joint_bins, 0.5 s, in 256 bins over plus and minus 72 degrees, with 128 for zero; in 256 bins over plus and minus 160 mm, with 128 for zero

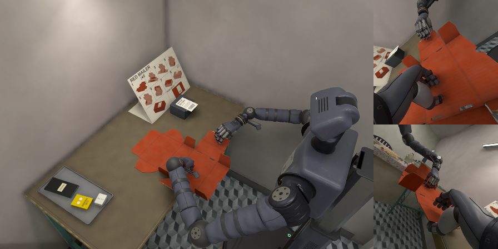R joints 9 50 -25 97 120 -48 -81, 470 -185 846, 21 53 -82, 30 76 57, 48, tips 15 15 124, 21 78 126, 4 78 125, -12 78 122, -27 80 109. L joints 46 32 -53 86 81 -70 -50, 525 97 837, 0 0 -100, -7 100 0, 29, tips 16 -24 124, 21 -65 124, 4 -70 125, -12 -71 122, -27 -73 109. Torso joints 704. Base. Camera 135 765 2019, 36 -59 -73, -84 -54 2

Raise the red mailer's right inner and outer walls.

158 125 116 136 117 118 159 125 128 128 128 128 128 128 128 128 128 128 128 128 128 128 128 128 128 128 128 128 128 128 75 128 128 128 128 128 128 128 128 128 128 128 128 128 128 128 128 128 128 128
